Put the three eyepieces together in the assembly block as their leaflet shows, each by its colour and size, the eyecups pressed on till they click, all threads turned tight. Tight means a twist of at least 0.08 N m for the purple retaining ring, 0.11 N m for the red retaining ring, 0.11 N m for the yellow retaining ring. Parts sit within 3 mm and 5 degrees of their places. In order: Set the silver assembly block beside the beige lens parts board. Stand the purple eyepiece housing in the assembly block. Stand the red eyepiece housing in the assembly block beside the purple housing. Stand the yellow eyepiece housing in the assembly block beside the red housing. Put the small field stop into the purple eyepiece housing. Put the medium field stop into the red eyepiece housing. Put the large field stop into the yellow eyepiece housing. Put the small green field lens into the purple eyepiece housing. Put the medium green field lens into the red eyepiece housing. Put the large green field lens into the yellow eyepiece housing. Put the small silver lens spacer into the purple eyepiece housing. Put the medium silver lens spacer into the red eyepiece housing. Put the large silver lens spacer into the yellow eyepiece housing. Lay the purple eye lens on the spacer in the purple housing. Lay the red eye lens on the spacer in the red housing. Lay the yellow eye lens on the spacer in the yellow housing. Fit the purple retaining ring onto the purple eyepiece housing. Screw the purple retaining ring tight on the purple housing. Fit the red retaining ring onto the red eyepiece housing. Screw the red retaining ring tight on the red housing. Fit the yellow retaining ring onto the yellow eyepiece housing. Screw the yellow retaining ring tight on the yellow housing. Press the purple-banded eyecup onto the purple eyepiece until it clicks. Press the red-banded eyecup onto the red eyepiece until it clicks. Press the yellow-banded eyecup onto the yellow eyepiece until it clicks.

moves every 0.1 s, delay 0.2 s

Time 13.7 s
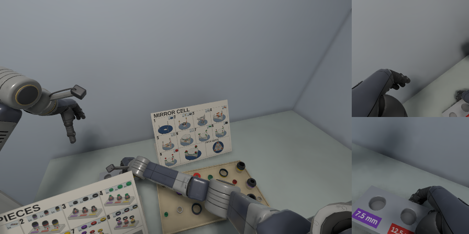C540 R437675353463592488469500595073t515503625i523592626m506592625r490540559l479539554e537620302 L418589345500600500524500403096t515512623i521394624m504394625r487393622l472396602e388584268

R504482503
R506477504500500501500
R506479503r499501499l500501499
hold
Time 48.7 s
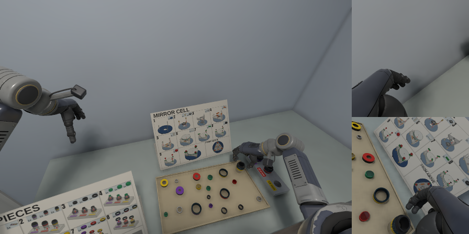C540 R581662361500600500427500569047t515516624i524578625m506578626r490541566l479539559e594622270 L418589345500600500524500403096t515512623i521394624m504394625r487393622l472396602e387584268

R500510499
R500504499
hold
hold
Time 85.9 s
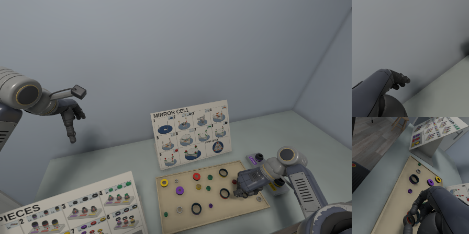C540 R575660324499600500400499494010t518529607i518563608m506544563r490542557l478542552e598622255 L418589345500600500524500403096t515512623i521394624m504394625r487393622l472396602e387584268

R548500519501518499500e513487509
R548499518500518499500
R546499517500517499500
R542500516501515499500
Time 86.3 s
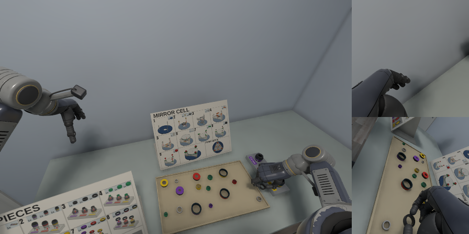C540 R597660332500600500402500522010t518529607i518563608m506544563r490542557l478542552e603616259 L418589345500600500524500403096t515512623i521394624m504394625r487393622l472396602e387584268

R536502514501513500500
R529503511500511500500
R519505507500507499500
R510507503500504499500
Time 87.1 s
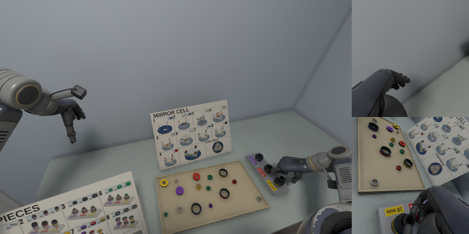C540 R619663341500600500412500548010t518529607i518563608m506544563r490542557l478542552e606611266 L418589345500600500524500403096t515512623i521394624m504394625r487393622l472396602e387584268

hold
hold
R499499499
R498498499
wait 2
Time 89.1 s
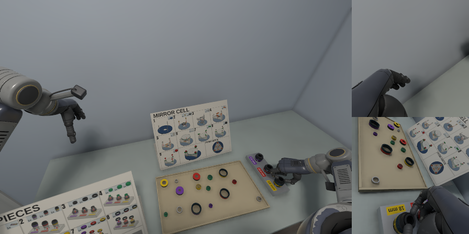C540 R619666341500600501412500548010t518529607i518563608m506544563r490542556l478542552e606612266 L418589345500600500524500403096t515512623i521394624m504394625r487393622l472396602e387584268

Rt500495501i500505500
Rt499496500i499506500m500500502r500499502l500499501
Ri499505500m500499506l500500503
Rm500500506r500498506l501498505
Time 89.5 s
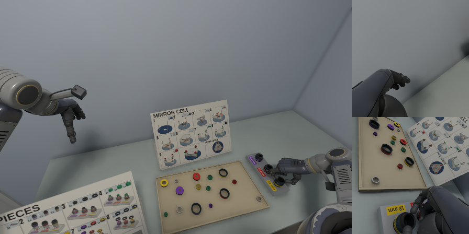C540 R619666341500600501412500548016t518525607i518568608m506544564r490542557l478542552e606612266 L418589345500600500524500403096t515512623i521394624m504394625r487393622l472396602e387584268

Ri500500499m500500506r500499504l500500503
Ri500499500m500500505l501498504
Rm500499504r500500502
Rm500500503r500500502l501499503
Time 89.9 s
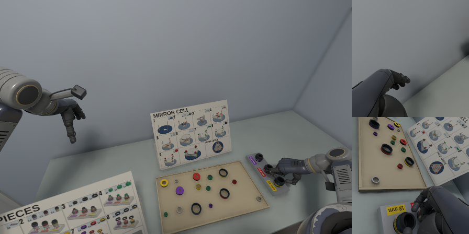C540 R619666341500600501412500548018t517524607i517570607m506544571r490540562l478540556e606612266 L418589345500600500524500403096t515512623i521394624m504394625r487393622l472396602e387584268

Rr500500502
R498494499t500502499i500498499m500500501r500500503e503497498
R495484500500501500500t501511497i502490496m500500498r500500501l500500499
R486476502500504500500t500503499i500497499m500499500r500500501l500500501
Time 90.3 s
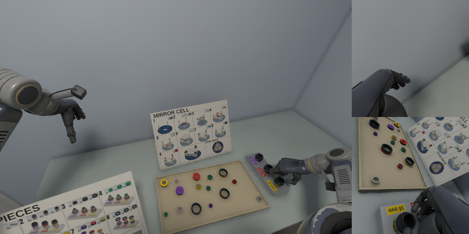C540 R618665341500600500412500548017t517524607i517569608m506544574r490540564l479539559e606611266 L418589345500600500524500403096t515512623i521394624m504394625r487393622l472396602e387584268

R472473504500507500500t501511496i502490496m500500498r500500499l500500499
R460474507500510500500t500497501i499504502m500500502r500500501l500500501
R453477509500512500500
R451481510500512500500i499506503e489512495
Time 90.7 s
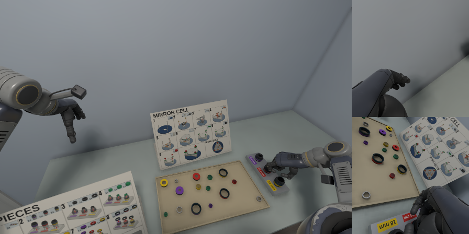C540 R608654344500600500417500556004t518533604i519561605m506543573r490540565l478539559e604614261 L418589345500600500524500403096t515512623i521394624m504394625r487393622l472396602e387584268

R450483510500512500500e490510498
R450484510500513501500t500499501
R450484510500513501500
R450484510500512500500
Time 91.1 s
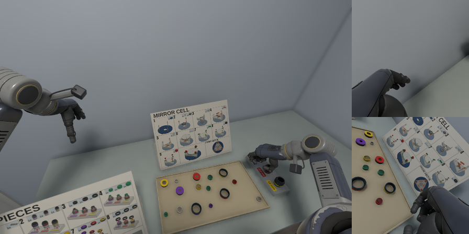C540 R586647349501600500429500571012t517527606i518567608m506543575r490540566l478539560e599620260 L418589345500600500524500403096t515512623i521394624m504394625r487393622l472396602e387584268

R450484510500512500500
R450485507501512501500e492504514
R449488503501512501500e491504514
R449492497500511500500e488506514
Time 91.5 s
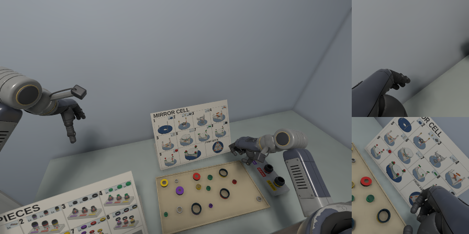C540 R564640353501600500443500582013t517527607i518567608m506543575r490540566l478539560e595623265 L418589345500600500524500403096t515512623i521394624m504394625r487393622l472396602e387584268

R448497490500509500500e484508511
R450502484500508501500e481511505
R453506478500506501500e479513498
R456510472500504500500e477515492
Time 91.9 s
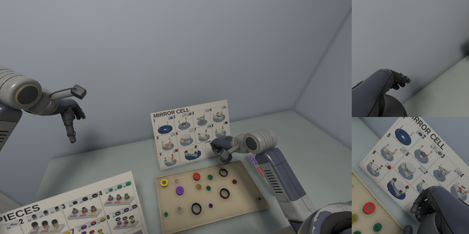C540 R541638349500600500456500590013t517527607i518567608m506543575r490540566l478539560e588626269 L418589345500600500524500403096t515512623i521394624m504394625r487393622l472396602e387584268

R459513469
R461515467500501500500
R462516467500502500500e471514477
R462515467e477510479
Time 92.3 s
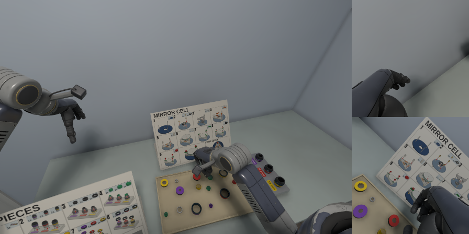C540 R523644337500600500460500591013t517527607i518567608m506543575r490540566l478539560e577634262 L418589345500600500524500403096t515512623i521394624m504394625r487393622l472396602e387584268

R462514467500501500500e488505486
R462516467500501500500
R463520467500501500500
R466524469
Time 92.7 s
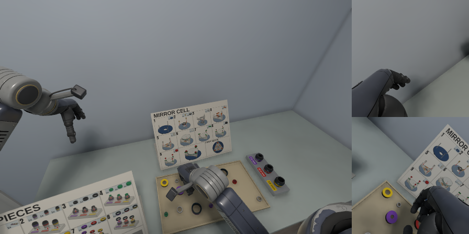C540 R506651323500600501462500593013t517527607i518567608m506543575r490540566l478539560e571636256 L418589345500600500524500403096t515512623i521394624m504394625r487393622l472396602e388584268

R471528474499501500500
R478530480
R487530487
R495526493
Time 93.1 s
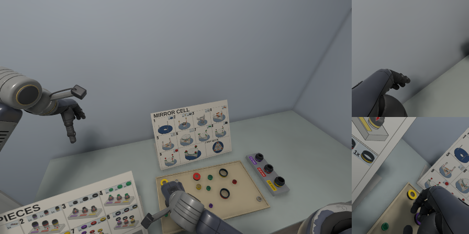C540 R493663311501600500463500593013t517527607i518567608m506543575r490540566l478539560e572636259 L418589345500600500524500403096t515512623i521394624m504394625r487393622l472396602e388584268

R499520497e508496510
R500513499
R501506500
hold
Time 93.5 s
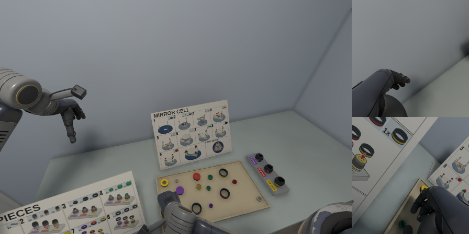C540 R491672310501600500463500593013t517527607i518567608m506543575r490540566l478539560e575634263 L418589345500600500524500403096t515512623i521394624m504394625r487393622l472396602e388584268

hold
hold
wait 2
R502500499
hold
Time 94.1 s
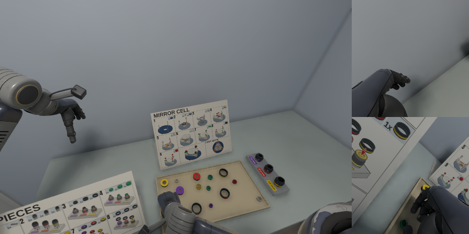C540 R491672310500600500463500593013t517527607i518567608m506543575r490540566l478539560e575634263 L418589345500600500524500403096t515512623i521394624m504394625r487393622l472396602e388584268

hold
hold
R501506499
R501513499
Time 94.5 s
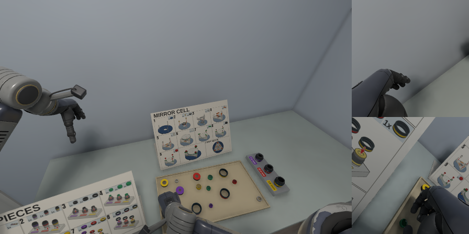C540 R491673310500600500463500593013t517527607i518567608m506543575r490540566l478539560e576634263 L418589345500600500524500403096t515512623i521394624m504394625r487393622l472396602e388584268

R501513499
R500510499
hold
R501501499
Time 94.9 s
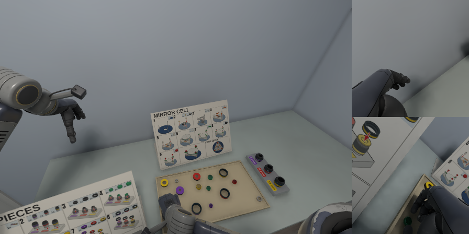C540 R491678310501600500463501593013t517527607i518567608m506543575r490540566l478539560e577633264 L418589345500600500524500403096t515512623i521394624m504394625r487393622l472396602e388584268

hold
hold
Rt500504500i500496500
Rt500505500i500495500
Ri500495500
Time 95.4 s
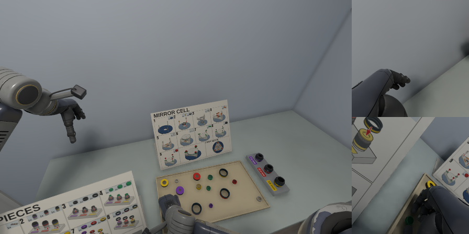C540 R491678310500600500463500593013t517527607i518567608m506543575r490540566l478539560e577633264 L418589345500600500524500403096t515512623i521394624m504394625r487393622l472396602e388584268

Ri501495500
Ri501495500
Rt500501500i501495500
Rt500502500i500495500
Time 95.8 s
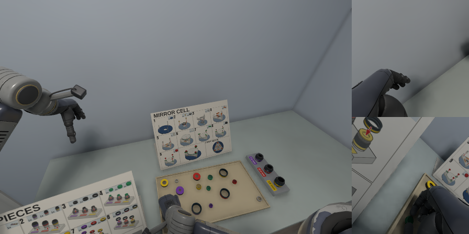C540 R491678310500600500463500593005t517532607i518561608m506543575r490540566l478539560e577633264 L418589345500600500524500403096t515512623i521394624m504394625r487393622l472396602e388584268

Rt500500499i500499499
Rt500503498i500497498m500500497r500500498l501500498
Rt501504497i501496497r500500497
Rt501505498i501495498m500500497l501500497
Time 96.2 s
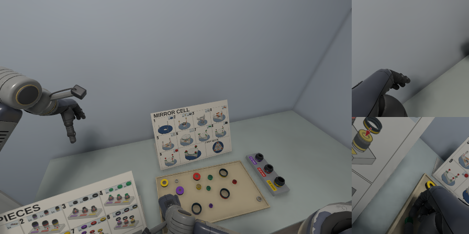C540 R491678310500600500463500593004t517532607i518558608m506543575r490540566l478539560e577633264 L418589345500600500524500403096t515512623i521394624m504394625r487393622l472396602e388584268

Rt501504498i501495498m500500497r500500497
Rt500503498m500500497r500500497l501500498
Rm500500497l500500498
Rm500500497r500500497l500500498
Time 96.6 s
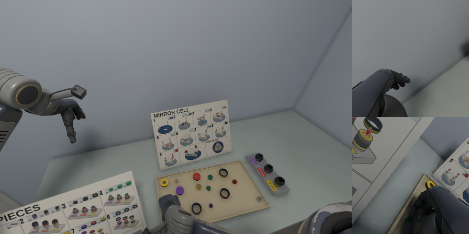C540 R491678310500600500463500593003t518533607i518558608m506544570r490540562l479539557e577633264 L418589345500600500524500403096t515512623i521394624m504394625r487393622l472396602e388584268

R500499499
R500494499m500500497r500501498l500501498
R501487499
R502479500
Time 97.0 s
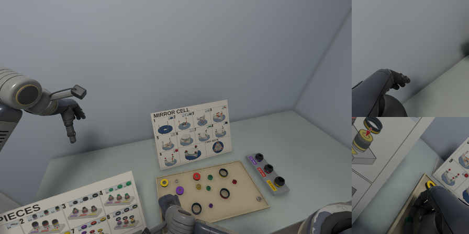C540 R491677310501600500463501593003t518533607i518559609m507544567r490540559l479540554e577634264 L418589345500600500524500403096t515512623i521394624m504394625r487393622l472396602e388584268

R504473501m500501499r500501499l500501499
R511469505501501500500e500501496
R521470510501502500500e506498496
R533479516500503500500e519492499
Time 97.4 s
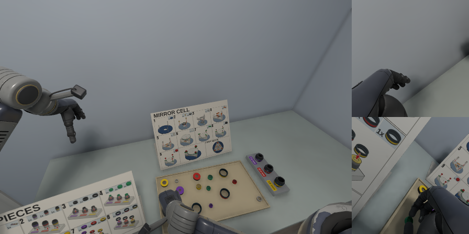C540 R494666311500600500464500593004t518533607i518559609m507544565r490541558l478541553e577634263 L418589345500600500524500403096t515512623i521394624m504394625r487393622l472396602e388584268

R542489521500503500500e530486500
R546496524500504500500
R546499523500504500500
R545499523500504500500
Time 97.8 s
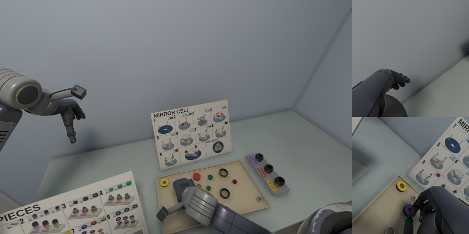C540 R510660320500600500469500595004t518533607i518559609m507544565r490542558l478541553e588628262 L418589345500600500524500403096t515512623i521394624m504394625r487393622l472396602e388584268

R545499523500504500500
R545500524500504500500
R545500524500504500500
R546500523500504500500t499504498i501494497r499501499
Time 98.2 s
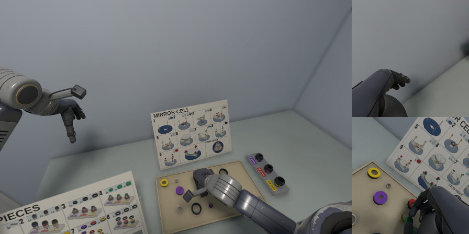C540 R530660331500600500474500597004t518533607i518559609m507544565r490542558l478541553e600619259 L418589345500600500524500403096t515512623i521394624m504394625r487393622l472396602e387584268

R546500523500504500500
R545500523501504500500m500500499l500500499
R545499523501504500500
R545499523500503500500
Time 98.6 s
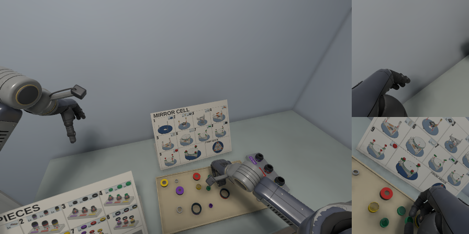C540 R550660342500600500480500598004t517533607i518559609m507545565r490542557l478541552e607612256 L418589345500600500524500403096t515512623i521394624m504394625r487393622l472396602e387584268

R545500524500503500500t500503498i501495497
R544500524501504500500i501494497
R544499523501504499500t500504498
R545499522500504499500
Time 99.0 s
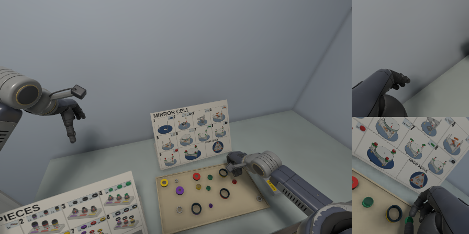C540 R570660353500600500485500599004t517533607i518559608m507544564r489542557l478541552e612605258 L418589345500600500524500403096t515512623i521394624m504394625r487393622l472396602e387584268

R545500523500504500500e507485513
R544500523500504500500
R544499523501504500500
R541500521501503500500
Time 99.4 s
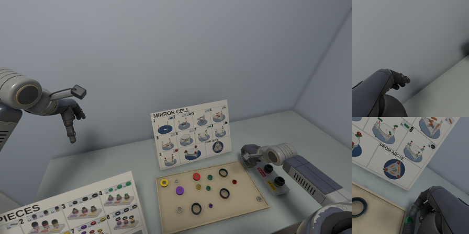C540 R590660364500600500491500600004t517533607i518558608m507544564r489542557l478541552e615599263 L418589345500600500524500403096t515512623i521394624m504394625r487393622l472396602e387584268

R538500519500503500500
R532502516500503499500e499495517
R525505512500502499500e498497514
R515508507e496501510
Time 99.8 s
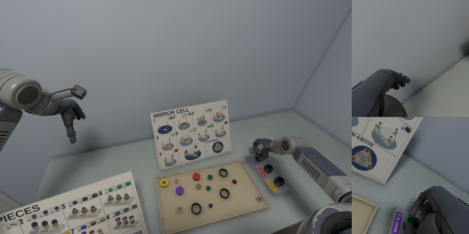C540 R606661373500600500496500600004t517533607i518558608m507544564r489542557l478541552e615597270 L418589345500600500524500403096t515512623i521394624m504394625r487393622l472396602e387584268

R507510503501501500500t500503498e496504506
R502507500i501495497l501500500
Rt500502499i501496498m500500502r500500501l501500501
Rm500500503r500499502l501499502
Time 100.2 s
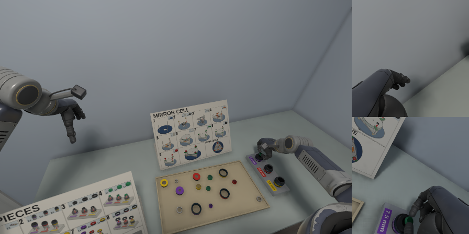C540 R611665375500600500497500600004t517533607i518558608m507544564r489542557l478541552e613598272 L418589345500600500524500403096t515512623i521394624m504394625r487393622l472396602e387584267

hold
Rt500502498m500500502r500499502l500499502
hold
R499498499
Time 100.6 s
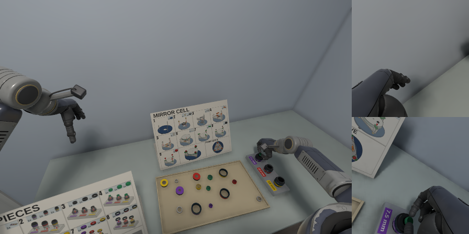C540 R611665375500600500497500600004t517532607i519558608m507544567r490541559l478540554e613598272 L418589345500600500524500403096t515512623i521394624m504394625r487393622l472396602e387584268

R498498499
hold
hold
hold
